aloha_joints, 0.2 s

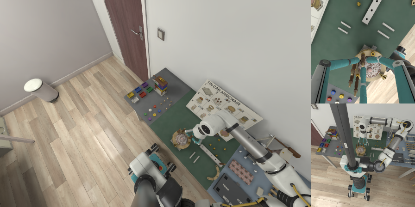R joints 123 32 -101 115 -68 83 79, 391 -20 986, 0 2 -100, -100 -1 0, 21, tips 0 -17 199, 14 8 199, -14 9 200. Torso joints 269. Base. Camera 114 41 1773, 30 33 -89, 74 -68 0
[2.147, 0.555, -1.769, 2.013, -1.187, 1.440, 1.383, 0.12, 0.000, -0.017, 0.199, 0.014, 0.008, 0.199, -0.014, 0.009, 0.200, 0.269, 0.000, 0.000, 0.000]

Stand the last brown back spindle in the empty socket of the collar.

[2.146, 0.555, -1.769, 2.012, -1.187, 1.440, 1.382, 0.13, 0.000, -0.018, 0.199, 0.016, 0.009, 0.199, -0.015, 0.010, 0.200, 0.269, 0.000, 0.000, 0.000]
